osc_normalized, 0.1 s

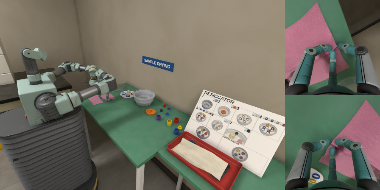R 478 30 17, 1 -14 -99, -2 99 -14, 20, tips 0 -18 146, 16 9 146, -16 9 147. L 471 254 12, 0 14 -99, -2 99 14, 12, tips 0 26 147, 11 -3 143, -5 -1 141. Base. Camera -6 -1020 616, 59 68 -44, 76 -65 3

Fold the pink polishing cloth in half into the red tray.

[0.000, 0.000, 0.000, 0.000, 0.000, 0.000, 0.82, 0.000, 0.000, 0.000, 0.000, 0.000, 0.000, 0.000, 0.000, 0.000, 0.000, 0.000, 0.000, 0.000, 0.000, 0.000, 1.00, 0.000, 0.000, 0.000, 0.000, 0.000, 0.000, 0.000, 0.000, 0.000, 0.000, 0.000, 0.000]
